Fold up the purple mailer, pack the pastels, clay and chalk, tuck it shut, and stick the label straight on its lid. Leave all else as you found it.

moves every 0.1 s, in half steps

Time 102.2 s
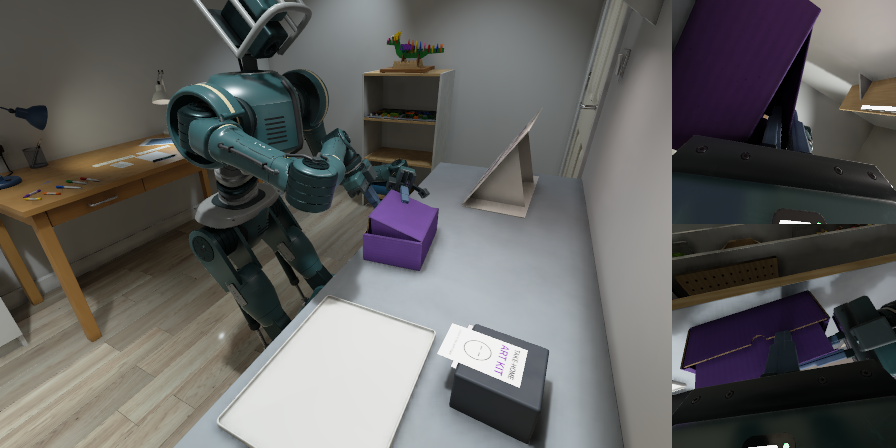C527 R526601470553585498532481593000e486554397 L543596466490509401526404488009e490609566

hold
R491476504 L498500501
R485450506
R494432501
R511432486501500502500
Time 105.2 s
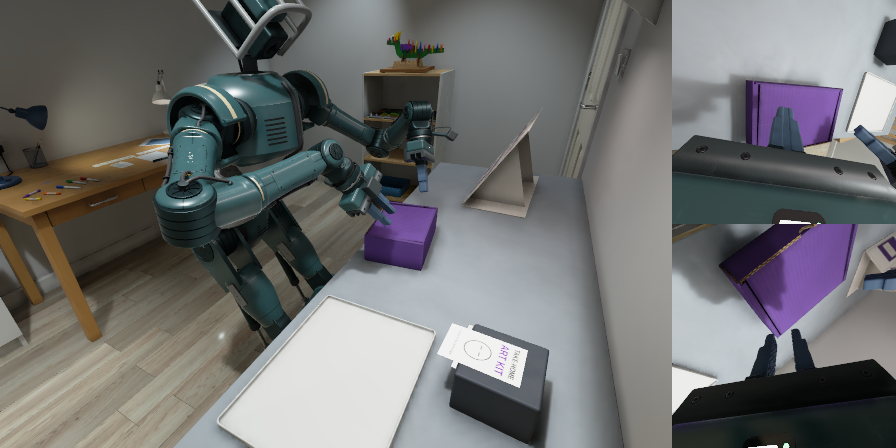C527 R528589429567572518539444573022e443552366 L556589470505588452453460421000e535579559

R512484368534522474500
R511484366534522474500
R510484369534520474500
R509488382530518478500
R509492396527516482500
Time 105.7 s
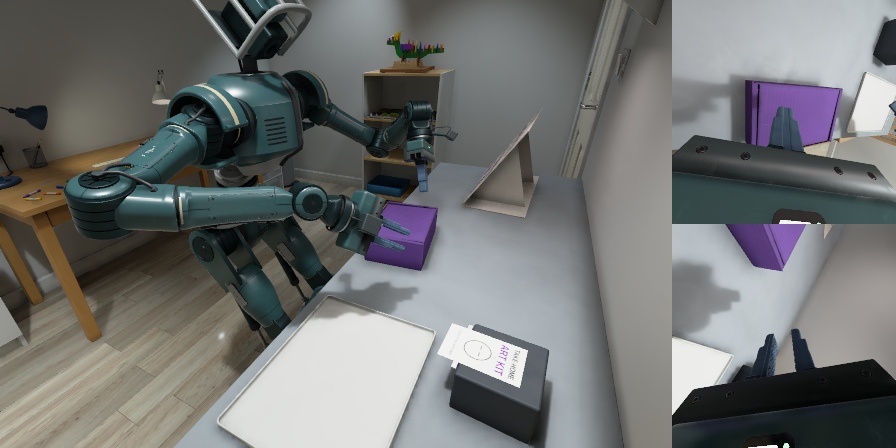C527 R531585396584550523536419546022e414547364 L556589470505588452453460422000e535579559

R507494407523514483500
R507496416520512485500
R505498428516510486500
R505498432515510489500
R505498428517510488500e488534507
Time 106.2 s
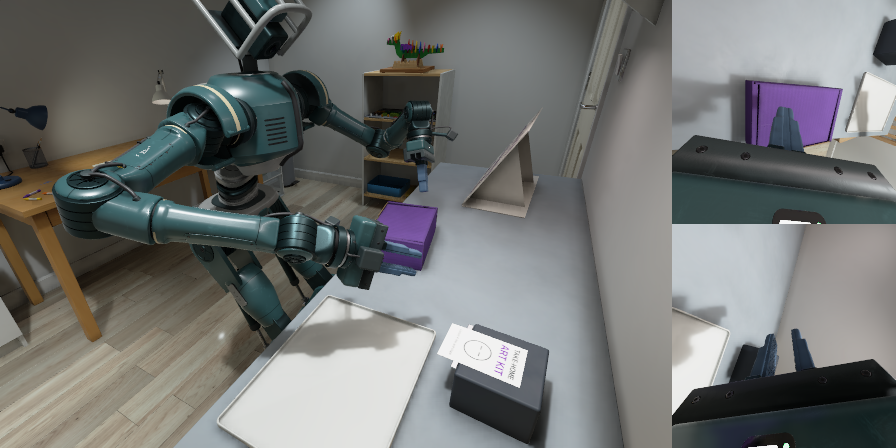C527 R533584376591536520529409528022e409547365 L556589470505588452453460422000e535579559

R507496416520512485500e491548510
R507498401522514481500e502568514
R510492384526516480500e512588521
R507494372530518478500e526598528
R503496403521514484500e528570523
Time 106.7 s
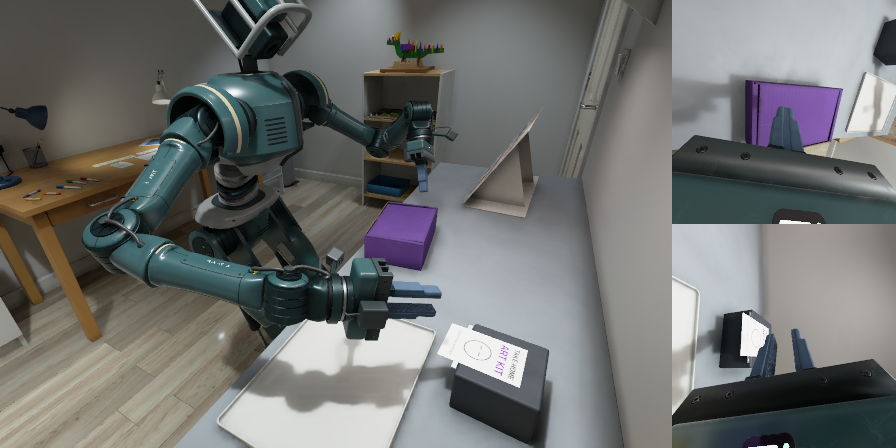C527 R534584347598516514515401503022e411565369 L556589470505588452453460422000e535579559

R501498454509508491500
hold
R501498502
R501500502
R501500502500500500504
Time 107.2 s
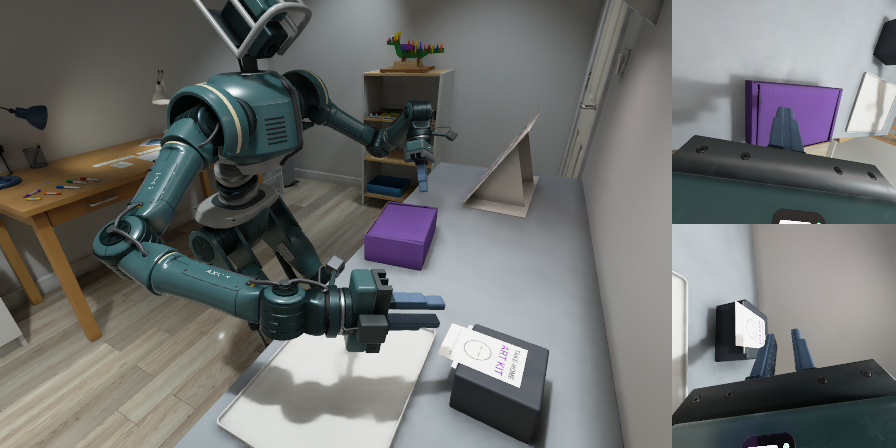C527 R534584345598514512514401501023e413569371 L556589470505588452453460422000e535578559

R499524513
R497556532
R497578543
R497580543e504584553
R507564525e517570547
